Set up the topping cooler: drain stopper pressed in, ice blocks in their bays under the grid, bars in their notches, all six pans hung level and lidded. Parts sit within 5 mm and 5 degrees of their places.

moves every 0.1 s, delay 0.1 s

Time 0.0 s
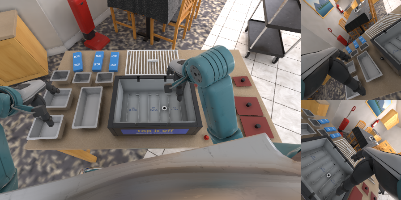C559 R520599325500600500479500598096t515488623i521606624m504606625e558604266 L421595301500600500521500402096t515512623i521394624m504394625e410600232 E488560

hold
L493500507500502500500
L482500517500506500500
L472500526500510500500
L465500532500512500500
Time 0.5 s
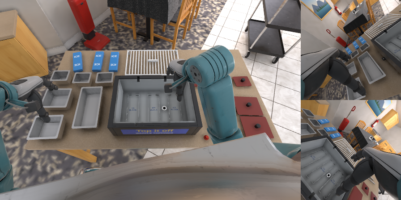C559 R520599325500600500479500598096t515488623i521606624m504606625e558604266 L416595306500600499515500401096t515512623i521394624m504394625e408599233 E488560

L462500536500512500500
L462500537501513500500
L462500536501513500500
L462499536501513500500
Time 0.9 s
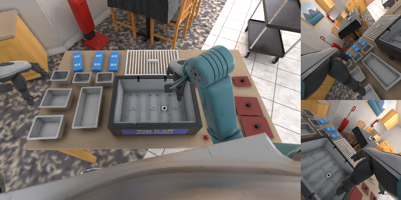C559 R520599325500600500479500598096t515488623i521606624m504606625e558604266 L398595323500600499493499400096t515512623i521394624m504394625e397590243 E488560

L462499536501513500500
L462500536501513500500
L462500536501513501500
L462500537501513501500
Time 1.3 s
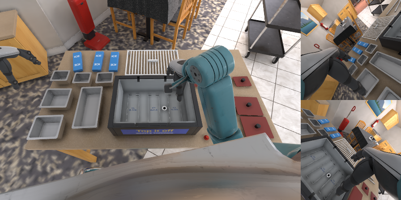C559 R520599325500600500479500598096t515488623i521606624m504606625e558604266 L384595337501600499476499403096t515512623i521394624m504394625e392581252 E488560

L466500533501511501500
L474500526501509501500
L484500515501506501500
L494500506
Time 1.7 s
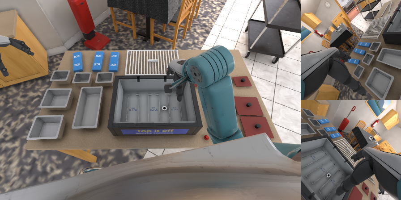C559 R520599325500600500479500598096t515488623i521606624m504606625e558604265 L371595350501600500461500408096t515512623i521394624m504394625e390563268 E488560

hold
hold
hold
B500501497
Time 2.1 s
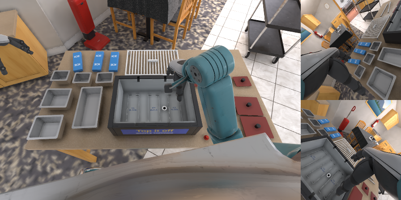C559 R520599325500600500479500598096t515488623i521606624m504606625e558604266 L370595350500600500461500408096t515512623i521394624m504394625e390563268 E488560

B499505491
B498510482
B498516473
B497520464
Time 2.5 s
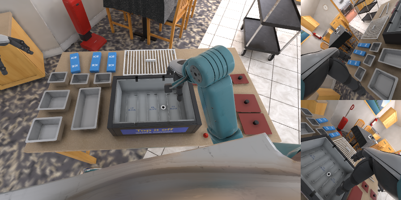C559 R519599325500600500479500598096t515488623i521606624m504606625e558604266 L370595350500600500461500408096t515512623i521394624m504394625e390563268 E488560

B496525456
B496529449
B496532442
B496535436
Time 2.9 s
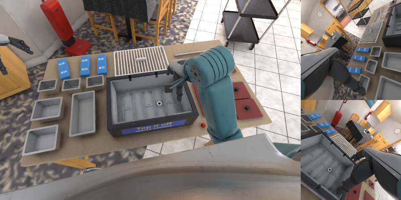C559 R520599325500600500479500598096t515488623i521606624m504606625e558604266 L370595350500600500461500408096t515512623i521394624m504394625e390563268 E488560

B495539431
B495541427
B495543424
B495544422
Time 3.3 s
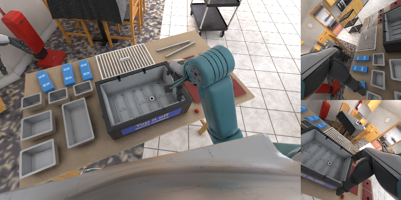C559 R520599325500600500479500598096t515488623i521606624m504606625e559604269 L370595350500600500461500408096t515512623i521394624m504394625e391563266 E488560

B495545420
B496545420
B496544421
B495543423
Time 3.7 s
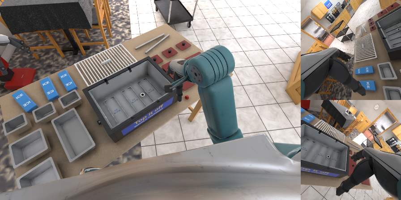C559 R520599325500600500479500598096t515488623i521606624m504606625e558604266 L370595350500600500461500408096t515512623i521394624m504394625e390563268 E488560

B495541425
B496539429
B496537434
B496534440
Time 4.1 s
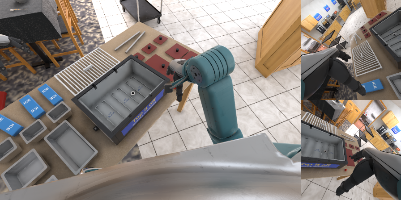C559 R520599325500600500479500598096t515488623i521606624m504606625e558604266 L370595350500600500461500408096t515512623i521394624m504394625e390563268 E488560

B496530447
B496525454
B496521462
B497517470
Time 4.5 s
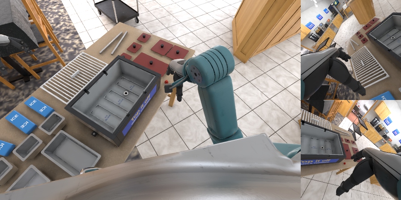C559 R520599325500600500479500598096t515488623i521606624m504606625e558604266 L370595350500600500461500408096t515512623i521394624m504394625e390563268 E488560

B498512478
B499507487
hold
hold
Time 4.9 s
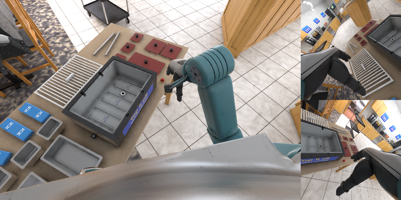C559 R520599325500600500479500598096t515488623i521606624m504606625e558604266 L370595350500600500461500408096t515512623i521394624m504394625e390563268 E488560

hold
hold
hold
R500503500 L500503500
R500510500e498510499 L500510500e499510500
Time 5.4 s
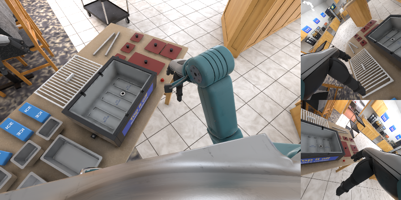C559 R520600325500600500479500598096t515488623i521606624m504606625e558604265 L370595350500600500461500408096t515512623i521394624m504394625e390563268 E488560

R500518500e496519500 L500518500e498520500
R500524500e496524498 L500525500e498526500
R500526501e498523495 L499527501e499525500
R500525500e498522496 L500525500e499524500
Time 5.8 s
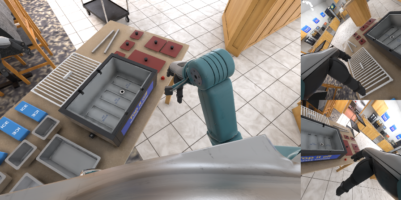C559 R520601324500600500479500598096t515488623i521606624m504606625e558603263 L371596349500600500461500408096t515512623i521394624m504394625e390563266 E488560

R500521500e497521500 L500521500e498523500
R500520500e497521501 L500520500e497523500
R500521500e497522501 L500521500e497523500
R500520500e496522501 L500520500e497524500
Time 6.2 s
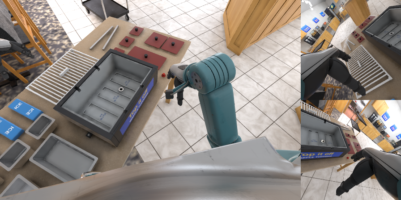C559 R520601322500600500479500598096t515488623i521606624m504606625e557605260 L371597347500600500461500408096t515512623i521394624m504394625e389566264 E488560

R500517500e495522503 L500517499e497523500
R500511500e493519506 L500511499e496519500
Re495510504 L500503500
hold
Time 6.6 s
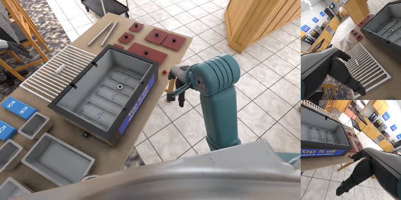C559 R521599320500600500479500598096t515488623i521606624m504606625e555605259 L372594344500600500461500408096t515512623i521394624m504394625e388567262 E488560

hold
hold
hold
R500500500
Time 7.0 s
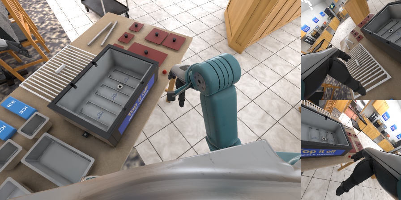C559 R521599320500600500479500598096t515488623i521606624m504606625e555605259 L372594345500600500461500408096t515512623i521394624m504394625e388566262 E488560

Re498503503 L500500500e499502500
Re496506507 Le498506501
Re495508508 Le498507501
R500501500 L500501500
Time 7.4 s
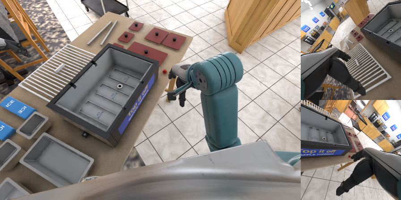C559 R521597319500600500479500598096t515488623i521606624m504606625e554604261 L372592344500600500461500408096t515512623i521394624m504394625e388566262 E488560

R500500500 L500500500
hold
hold
hold
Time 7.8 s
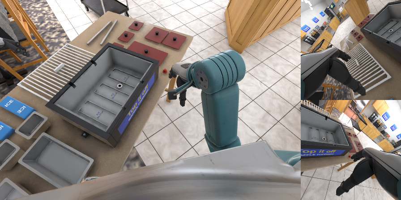C559 R521596319500600500479500598096t515488623i521606624m504606625e554604261 L372592344500600500461500408096t515512623i521394624m504394625e388566262 E488560

hold
Ri501500500
Ri502500500m501500500
Rm502500500
Rm502500500
hold
Ri501500500
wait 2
R499501508500497500500t500504501i500492501m500495500e505500509
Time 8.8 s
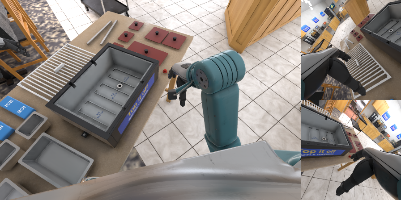C559 R521596319500600500479500598096t515488623i524605624m506606625e554604261 L372592344500600500461500408096t515512623i521394624m504394625e388566262 E488560

R499502516500493500500t500510501i500486501m500489500e514498518
R499502524500490500500t500511501i500486501m500488500e523494525
R499502528500488500500t500513500i500489500m500488500e528489527
R499503530500487500500t500512500i500489500m500488500e526488526
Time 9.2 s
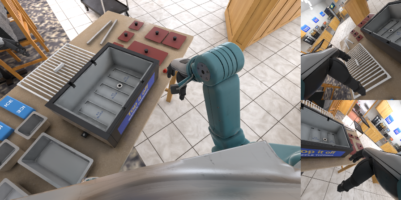C559 R520597326500600500468501595080t515498624i524591626m506595625e562601271 L372592344500600500461500408096t515512623i521394624m504394625e387566262 E488560

R499503531500487501500t500512500i500489500m500488500e517489522
R498503531500487501500t500513500i500489500m500488500
R498503531501487501500t500511500i500488500m500488500
R498503531501486500500t500510500i500488500m500488500
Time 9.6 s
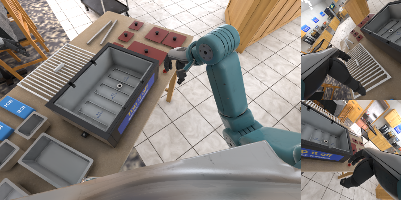C559 R520598338500600499452501588055t515511624i524579626m506582625e567598278 L372592344500600500461500408096t515512623i521394624m504394625e387566262 E488560

R498503530500486500500t500509500i500488500m500488500
R499503530500487500500t500509500i500494500m500489500
R499503530501487501500t500509500i500496500m500495500
R499503529501487501500t500503499i500496499m500498499
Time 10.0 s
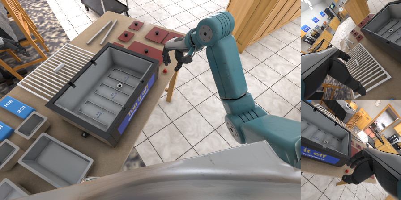C559 R519599353501600499434501575027t515524625i524566626m506566626e568591288 L372592344500600500461500408096t515512623i521394624m504394625e388566262 E488560

R499504526501487500500t501515496i499491497m500492497
R499506523501487500500t500502500i500500499m500499500
R499507520500487500500t501509498i499497499m500496499
R499507518500487500500t499495502i500505502m500503502
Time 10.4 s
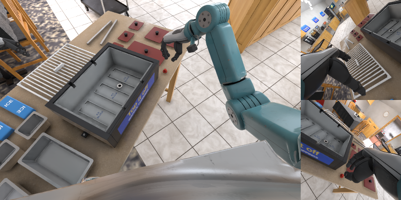C559 R519602364500600500420500560014t516533623i523561624m506562624e567585296 L372592344500600500461500408096t515512623i521394624m504394625e388566262 E488560

R499509516501488500500m500502501
R499515519501491500500i501503501
R498522522500494500500
R499529520
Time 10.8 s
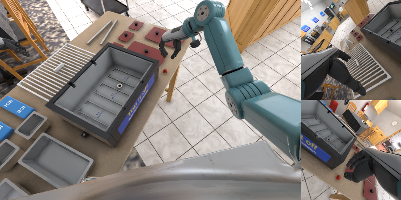C559 R518607372500600500412501547020t515529624i524564625m506564625e564580301 L372592344500600500461500408096t515512623i521394624m504394625e387566262 E488560

R499534515 L500500500
R499536509
R499535505501500500500
R499529502
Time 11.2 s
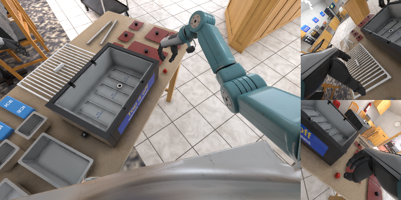C559 R518621378500600499411501545020t515529624i524564625m506564625e561579302 L372592344500600500461500408096t515512623i521394624m504394625e387566262 E488560

R500520501
R501510500
R500504500
hold
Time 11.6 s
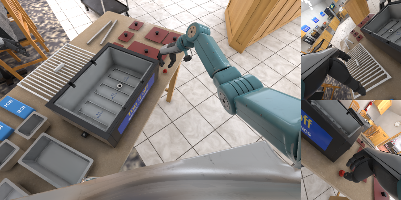C559 R518629378500600500411500545020t515529624i524564625m506564625e560580302 L372592344500600500461500408096t515512623i521394624m504394625e387566262 E488560

hold
hold
R500504499
R500508499
R500512500
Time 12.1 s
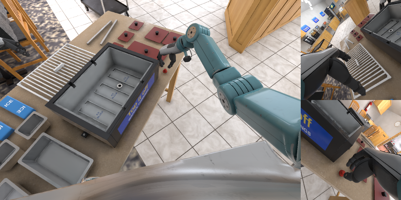C559 R518630378500600500411500545020t515529624i524564625m506564625e560580301 L372592344500600500461500408096t515512623i521394624m504394625e387566262 E488560

R500513500
R500514500
R500513500
R500508501
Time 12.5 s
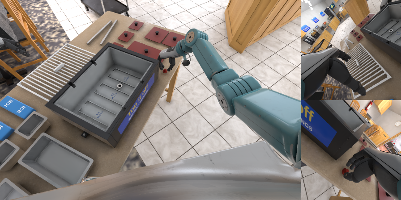C559 R518636378500600500411500545020t515529624i524564625m506564625e558580302 L372592344500600500461500408096t515512623i521394624m504394625e387566262 E488560

hold
hold
hold
Rt500506500i500495500m500495500
hold
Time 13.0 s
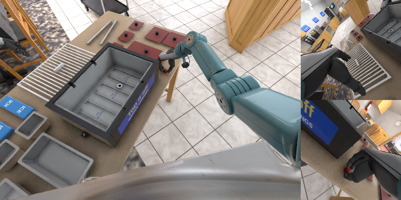C559 R518637378500600500411500545020t515529624i524564625m506564625e558580302 L372592344500600500461500408096t515512623i521394624m504394625e387566262 E488560

Rt500506500i500495500m500495500
Rt500505500i500494500m500495500
Rt500500499i500495500m500499500
Ri500494500
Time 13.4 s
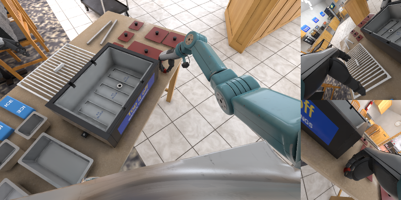C559 R518637378500600500411500545010t515534625i524557626m506560627e558580302 L372592344500600500461500408096t515512623i521394624m504394625e387566262 E488560

Rt500504499i499499499m500497498
Rt501509498i499498499m500495498
Rt501510498
hold
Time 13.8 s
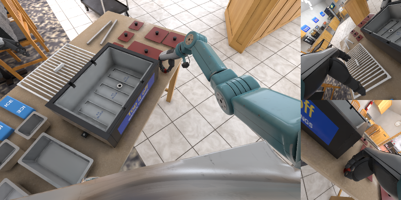C559 R518637378500600500411500545009t515534625i524555625m506560626e558580302 L372592344500600500461500408096t515512623i521394624m504394625e387566262 E488560

Rt501507498
Rm500494498
hold
hold
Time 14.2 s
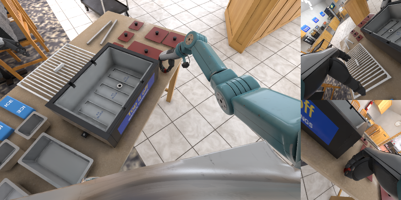C559 R518637378500600500411500545008t515535624i524556626m507560626e558580302 L372592344500600500461500408096t515512623i521394624m504394625e387566262 E488560

R500486499
R500470499
R500460500
R499457500i499497499m499493497
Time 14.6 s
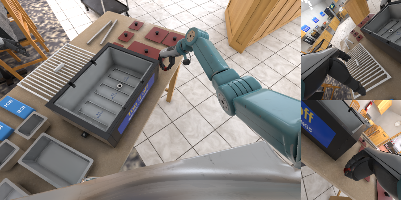C559 R518631378500600500411500546008t515535624i524556626m507560627e560580301 L372592344500600500461500408096t515512623i521394624m504394625e388566262 E488560

R497456499t501508498
R494456498t501509498i499496499
R488459495
R481463491m500493496
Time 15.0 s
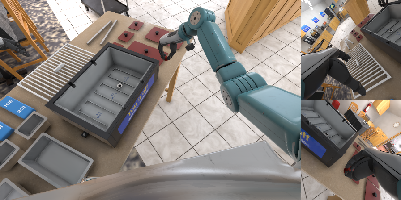C559 R516612377500600501411500546008t515535624i524556626m506560627e562578303 L372592344500600500461500408096t515512623i521394624m504394625e387566262 E488560

R470471486i499496498
R460479483t501508498e488497503
R454492480t501506498i500498499m500494497e493497503
R452503479t501507498m500493497e496496503
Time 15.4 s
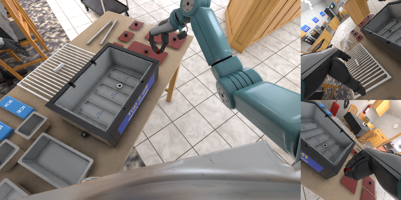C559 R502599371501600501411500546008t515535625i524556625m506560626e558576305 L372592344500600500461500408096t515512623i521394624m504394625e388566262 E488560

R452510478t501508498i499497499e494496502
R452513478t501509498e485500499
R452515478
R453517479
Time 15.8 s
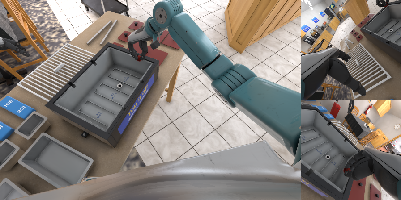C559 R481603361501600500411501546008t515535625i524556625m507560626e551575305 L372592344500600500461500408096t515512623i521394624m504394625e387566262 E488560

R457521481t501508498
R464526484t501507498i500498499
R474533488i500497499
R483538492t501508497m499492496
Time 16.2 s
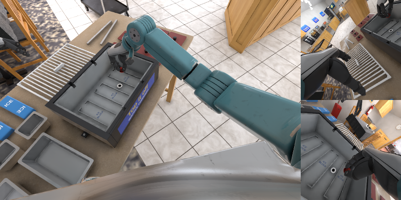C559 R464613354501600500411501545008t515535625i524556625m507560626e541578301 L372592344500600500461500408096t515512623i521394624m504394625e388566262 E488560

R491536496t501509497i499497499
R496529498
R500517499
R500506500
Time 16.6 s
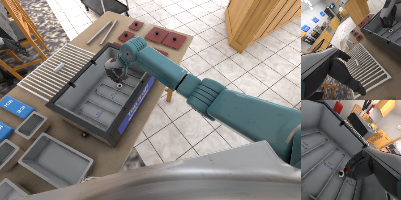C559 R460626352501600500411501546008t515535624i524556625m506560626e538580298 L372592344500600500461500408096t515512623i521394624m504394625e388566262 E488560

hold
hold
hold
R500501500
R500503500
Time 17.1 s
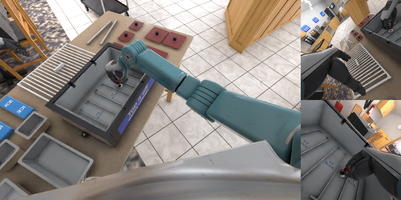C559 R460628352500600500411500546008t515535624i524556625m506560626e538581298 L372592344500600500461500408096t515512623i521394624m504394625e387566262 E488560

R500505500e503498503
R500506501e503497504
R501506502e502498503
R501506500t500508498e501499501
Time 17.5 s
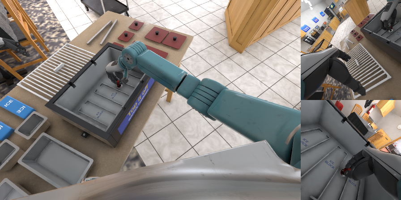C559 R460630352500600500411500545008t515535624i524556625m506560626e539580299 L372592344500600500461500408096t515512623i521394624m504394625e387566262 E488560

R500506500
R500506500
R500506500
R500506500
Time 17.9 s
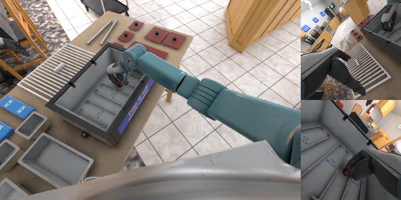C559 R460632352500600500411500546008t515535625i524556625m506560626e538580299 L372592344500600500461500408096t515512623i521394624m504394625e387566262 E488560

R500506500
R500506500i499496499m500497499
R500506500
R500500500
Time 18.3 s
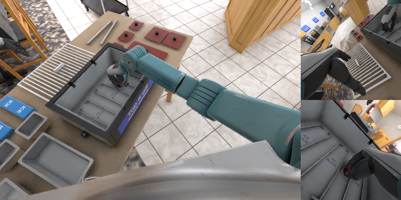C559 R460634353500600501411500545006t515535625i524555625m506556624e538580298 L372592344500600500461500408096t515512623i521394624m504394625e387566262 E488560

hold
hold
hold
hold
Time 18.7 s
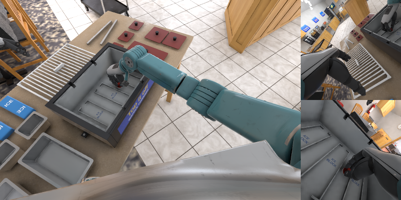C559 R460633352500600500411500545006t515535625i524556626m506556624e538580298 L372592344500600500461500408096t515512623i521394624m504394625e387566262 E488560

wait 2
R500503500
R500506500
R501508500
R501509500e500498502
R501512500t500509497m500499500e501497503
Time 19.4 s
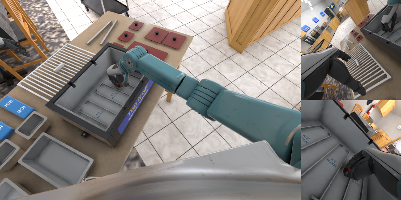C559 R460634353500600501411500545006t515534625i524555625m506556624e538580298 L372592344500600500461500408096t515512623i521394624m504394625e387566262 E488560

R501514500e500499502
R502515500t501511497m500499500
R502516500
R499501502500500500500 L499502502
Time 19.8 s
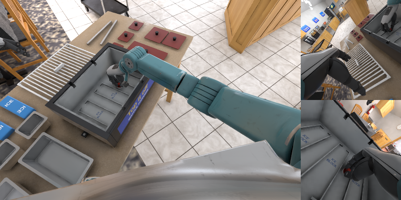C559 R460634353499600501411499545006t514533625i523554625m506554623e538579300 L372592344500600501461500408096t515512623i521394624m504394625e387566262 E488560

L499502502
hold
R499502501
hold
